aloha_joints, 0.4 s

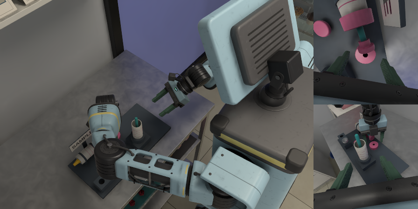R joints 46 28 -53 130 39 -69 16, 386 15 206, 44 68 -59, 85 -53 4, 66. L joints 92 23 -108 71 -87 69 -77, 533 158 62, 0 -1 -100, 82 -57 1, 74. Torso joints 519. Base. Camera -29 592 1182, 35 -48 -80, -81 -58 -1
[1.608, 0.399, -1.883, 1.233, -1.520, 1.213, -1.342, 0.68, 0.807, 0.489, -0.921, 2.263, 0.687, -1.209, 0.287, 0.60, 0.519, 0.000, 0.000, 0.000]

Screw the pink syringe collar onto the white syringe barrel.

[1.607, 0.398, -1.883, 1.232, -1.519, 1.213, -1.342, 0.68, 0.594, 0.452, -0.971, 2.069, 0.526, -0.720, 0.151, 0.60, 0.519, 0.000, 0.000, 0.000]
